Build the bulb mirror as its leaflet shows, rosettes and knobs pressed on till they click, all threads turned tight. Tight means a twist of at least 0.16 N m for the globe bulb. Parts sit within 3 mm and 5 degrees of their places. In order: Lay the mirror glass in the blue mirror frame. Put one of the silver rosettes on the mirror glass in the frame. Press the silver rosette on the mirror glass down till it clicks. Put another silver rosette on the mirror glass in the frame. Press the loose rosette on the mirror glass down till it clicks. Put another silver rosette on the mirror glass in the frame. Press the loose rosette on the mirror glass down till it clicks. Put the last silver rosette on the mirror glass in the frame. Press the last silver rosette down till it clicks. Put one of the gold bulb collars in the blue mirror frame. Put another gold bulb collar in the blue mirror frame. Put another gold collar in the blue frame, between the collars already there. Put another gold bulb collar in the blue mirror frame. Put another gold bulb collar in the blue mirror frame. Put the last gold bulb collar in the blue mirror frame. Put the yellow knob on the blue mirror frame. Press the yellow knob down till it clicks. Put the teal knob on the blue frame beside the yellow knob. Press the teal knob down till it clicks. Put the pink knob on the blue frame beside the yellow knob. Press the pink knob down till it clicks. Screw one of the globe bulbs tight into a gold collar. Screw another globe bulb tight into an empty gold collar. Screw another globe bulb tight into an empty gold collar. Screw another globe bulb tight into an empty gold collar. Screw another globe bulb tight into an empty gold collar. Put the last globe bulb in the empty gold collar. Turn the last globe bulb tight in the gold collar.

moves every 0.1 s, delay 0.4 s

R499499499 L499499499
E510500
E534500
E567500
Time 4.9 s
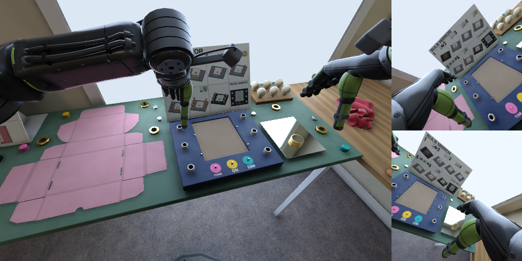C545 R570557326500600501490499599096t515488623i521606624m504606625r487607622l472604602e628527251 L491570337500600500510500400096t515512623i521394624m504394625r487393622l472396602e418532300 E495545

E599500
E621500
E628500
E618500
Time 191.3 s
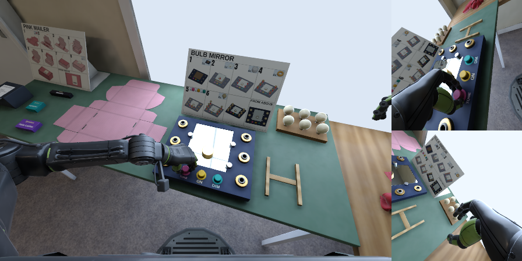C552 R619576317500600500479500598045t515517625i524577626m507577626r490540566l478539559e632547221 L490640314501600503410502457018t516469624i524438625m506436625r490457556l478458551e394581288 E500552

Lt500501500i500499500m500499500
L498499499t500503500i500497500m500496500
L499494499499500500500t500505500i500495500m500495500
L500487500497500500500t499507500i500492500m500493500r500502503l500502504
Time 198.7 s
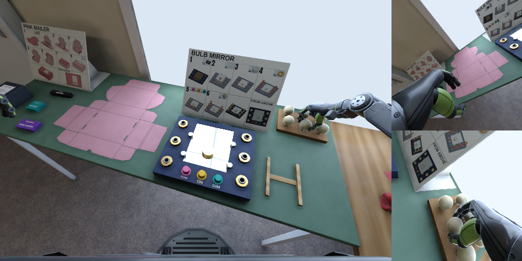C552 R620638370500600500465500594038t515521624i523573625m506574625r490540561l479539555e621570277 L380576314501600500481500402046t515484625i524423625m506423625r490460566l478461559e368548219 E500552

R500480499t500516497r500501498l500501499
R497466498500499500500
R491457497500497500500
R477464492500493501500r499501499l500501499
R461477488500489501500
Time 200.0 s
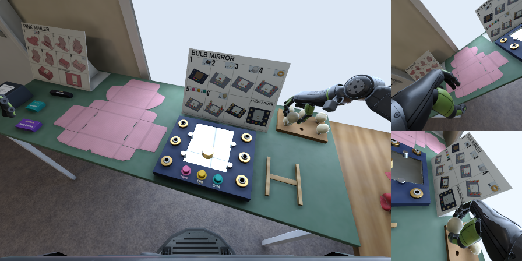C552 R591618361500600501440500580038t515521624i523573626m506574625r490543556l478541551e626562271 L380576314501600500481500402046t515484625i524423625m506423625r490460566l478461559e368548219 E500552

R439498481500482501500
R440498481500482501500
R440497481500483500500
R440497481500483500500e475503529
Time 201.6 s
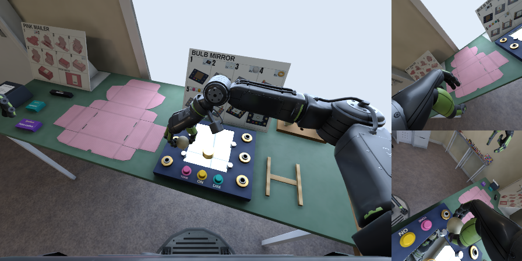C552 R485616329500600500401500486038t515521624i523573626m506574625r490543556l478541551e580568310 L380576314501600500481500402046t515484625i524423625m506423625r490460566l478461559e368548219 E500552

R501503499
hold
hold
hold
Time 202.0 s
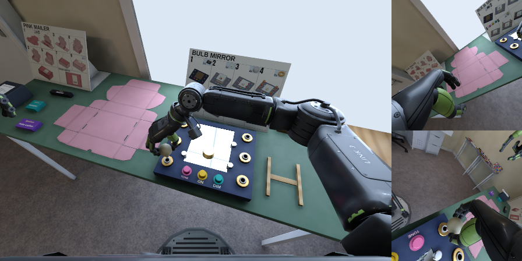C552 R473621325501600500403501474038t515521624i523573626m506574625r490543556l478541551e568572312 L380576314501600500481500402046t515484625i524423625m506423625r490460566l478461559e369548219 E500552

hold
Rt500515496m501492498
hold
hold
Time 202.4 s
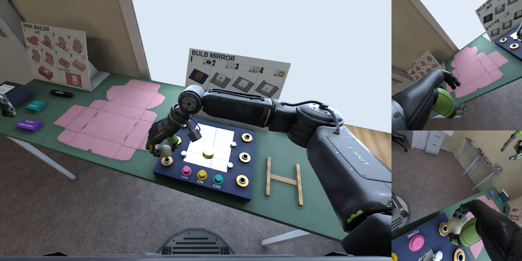C552 R473623325500600500403500474038t515521624i523573626m506574625r490543556l478541551e567573312 L380576314501600500481500402046t515484625i524423625m506423625r490460566l478461559e368548219 E500552

hold
hold
hold
R502499499
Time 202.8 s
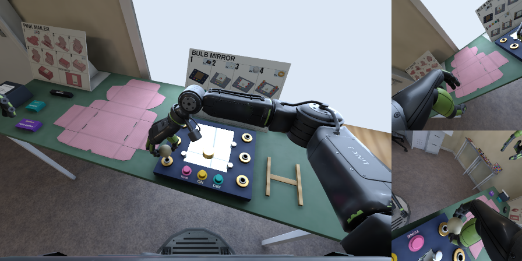C552 R473622325500600500403500474038t514521624i524573626m507574625r490543556l478541551e568573312 L380576314501600500481500402046t515484625i524423625m506423625r490460566l478461559e369548219 E500552

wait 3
R499503499
R498507499
R499510499 L501499499
R501510499t502515497i499492498m499492498
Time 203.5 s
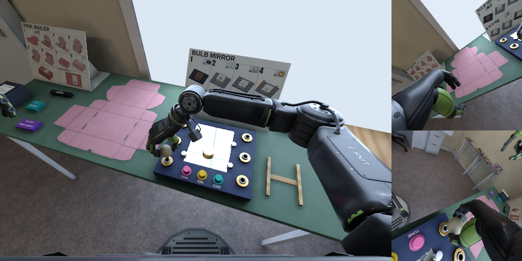C552 R473623325500600500403500474038t514521624i524573626m507574625r490543556l478541551e568573312 L380576314501600500481500402046t515484625i524423625m506423625r490460566l478461559e368548219 E500552

R501509498
R501506499500502500500
R501502500500513500500e505497500
R502500500500524500500
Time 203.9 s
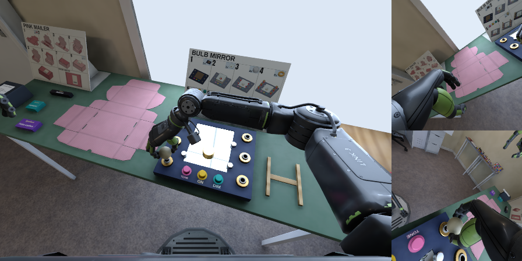C552 R473626325500600500403500474038t514521624i524573626m507574625r490543556l478541551e567575311 L380576314501600500481500402046t515484625i524423625m506423625r490460566l478461559e369548219 E500552

R502500500500529500500
R502500500500530500500
R502500500500531500500
R502500500500529500500
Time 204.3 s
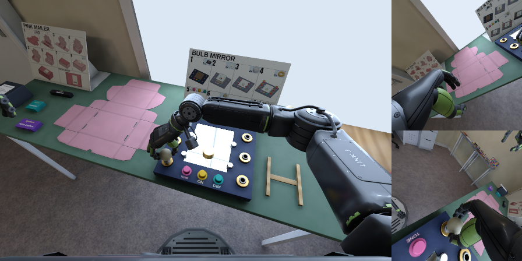C552 R472629325500600500401500487038t515520624i524573625m506573625r490543556l478541551e568576311 L380576314501600500481500402046t515484625i524423625m506423625r490460566l478461559e369548219 E500552

R502500500501518500500
R502500500501507499500
hold
hold
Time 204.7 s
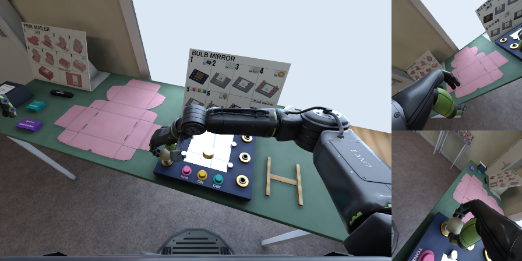C552 R472629325499600500407500536038t515521624i524573625m506574625r490543556l478541551e572576310 L380576314501600500481500402046t515484625i524423625m506423625r490460566l478461559e369548219 E500552

R502499500t500511498i499494499m500494499
Rt500504500i500498500m500498500
Rt500499500i500501500m500501500
R500499499t500497500i500503500m500503500
R495499496
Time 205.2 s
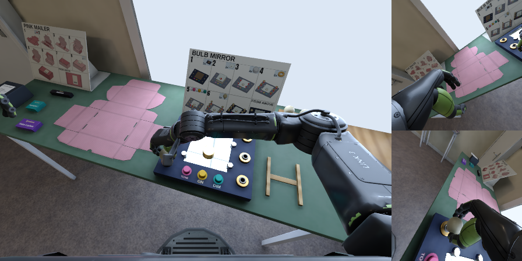C552 R472629325500600501409500541038t515520624i524573625m506574625r490543556l478541551e572577310 L380576314501600500481500402046t515484625i524423625m506423625r490460566l478461559e369548219 E500552

R489499494
R483499493
R483499491
R504499481t501506500
R526499473t500507500e526501495
R521499490t500503500r500498502l500499501
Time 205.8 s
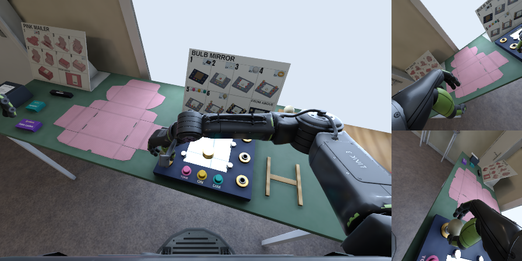C552 R470629324500600500409500542047t515515624i524576625m506577625r490543556l478541551e569577310 L380576314501600500481500402046t515484625i524423625m506423625r490460566l478461559e368548219 E500552

R504498513t499500500i500501500r500497504l500499503
R501499523
R507499523r500500502l500500503
R511499520t500499500r500500502
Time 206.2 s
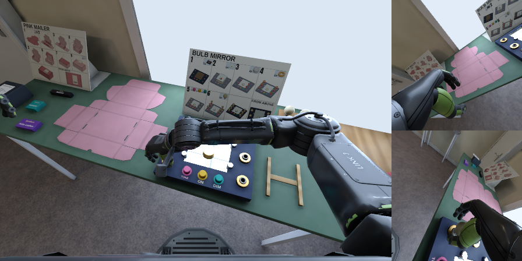C552 R472629317500600501409500542045t516517624i524576625m506577625r490543556l478541551e572578309 L380577314501600500481500402046t515484625i524423625m506423625r490460566l478461559e369548219 E500552

R513499517m499495499
R518499513500500500500i499497500m499495499
R518499510i499494500m500499500l501499501
R494500512i499490499m500501500
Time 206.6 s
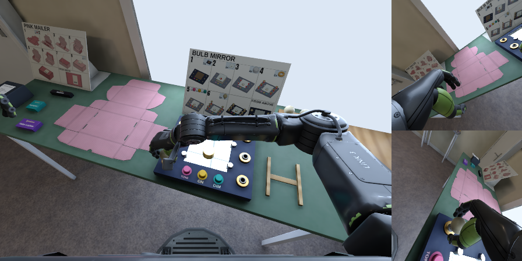C552 R474629323500600500409500541047t515517624i524577625m507581626r490541560l478540554e573577310 L380576314501600500481500402046t515484625i524423625m506423625r490460566l478461559e369548219 E500552

R470500512i499488499
R475499499i500496500r500500501l500500501
R494498484i500501500r500500502l500500502e497499501
R500499477i500503500
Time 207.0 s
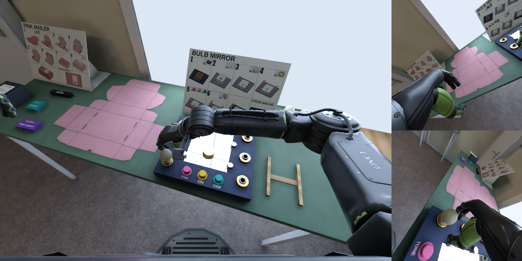C552 R479629329500600500409500541048t515517624i524585626m506575625r490540561l478540555e577575309 L380576314501600500481500402046t515484625i524423625m506423625r490460566l478461559e369548219 E500552

R494499477r500500502
R484499483t505503500
R482498488t505504500r500500501
R503498480t504507500
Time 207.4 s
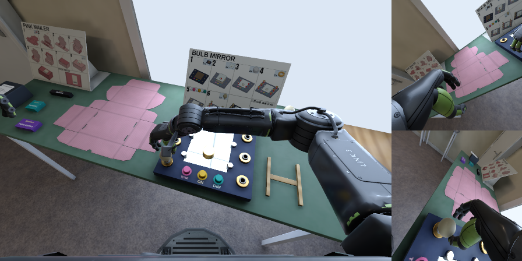C552 R472629328501600500409501541046t511515624i524575625m506577625r490540563l478540557e570576310 L380577314501600500481500402046t515484625i524423625m506423625r490460566l478461559e369548218 E500552

R526499474t502508500
R523500490t500502500r500500501l501499501
R506499512t498499500 L504497499500500501500
R501499523
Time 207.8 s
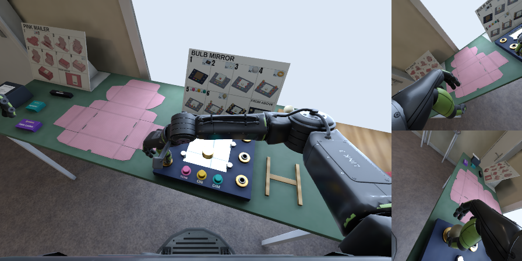C552 R466629322501600500409500541050t516512624i523577625m506577625r490540564l478540558e565577311 L380576314501600500481500402046t515484625i524423625m506423625r490460566l478461559e368548219 E500552

R506500523
R511500520500501500500m499496499e506493501
R513499517m499495499
R519499514m500495499
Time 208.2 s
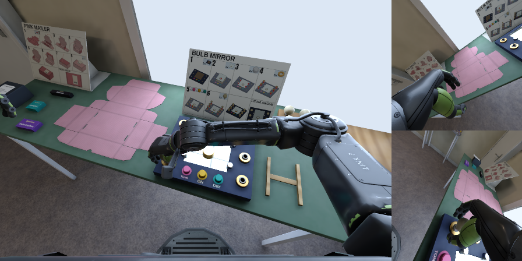C552 R472629319500600500409500541046t517518624i523577625m507580626r490540565l479539559e571578310 L380576314500600500481500402046t515484625i524423625m506423625r490460566l478461559e368548219 E500552

R519499510i499495500m500499500 L502498498
R494500512i499491500m500501500
R469499512i500489500m500502501
R475498499i500496500
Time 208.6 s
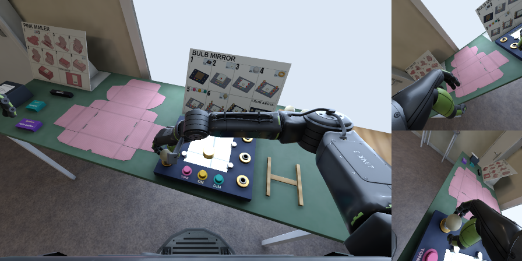C552 R476629327500600500409500541048t515516624i524582625m506577625r490540565l479539559e574575309 L380576314500600500482500402046t515484625i524423625m506423625r490460566l478461559e369548219 E500552

R495499484i500501500r500500501
R500500477
R494499476t504501500e493501501
R484498483t505503500
